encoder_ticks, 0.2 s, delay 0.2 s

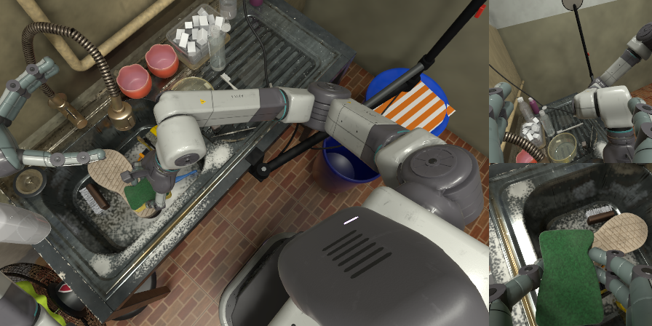R joints 62 24 -51 108 -126 83 -98, 540 56 806, 25 47 -85, 93 -37 7, 44, tips 0 -32 146, 12 28 147, -12 29 147. L joints 66 18 -12 98 118 -90 34, 598 42 1110, -29 -96 -7, -91 29 -31, 126, tips 0 75 145, 12 -74 147, -12 -74 147. Torso joints 132. Camera 265 43 1550, 19 -25 -95, -75 -67 3
2756,2325,1472,3279,618,2991,934,44,0,-32,146,12,28,147,-12,29,147,2804,2253,1914,3165,3387,1029,2438,126,0,75,145,12,-74,147,-12,-74,147,132

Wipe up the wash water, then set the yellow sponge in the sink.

2812,2148,1391,3076,538,2973,945,29,0,-27,145,12,24,146,-12,25,146,2804,2254,1914,3166,3387,1029,2438,126,0,75,145,12,-74,147,-12,-74,147,131
